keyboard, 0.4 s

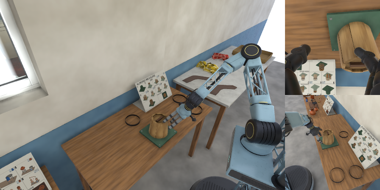R 292 946 991, -23 92 32, -80 1 -60, 101, tips 0 -63 176, 30 119 162, 0 62 178, -30 125 157. Base. Camera 1130, 1 59 81, 100 -2 0

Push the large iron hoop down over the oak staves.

> d69 f6 w76 k8 e10 l4 z36 thumb 0 -14 0 middle 0 14 0
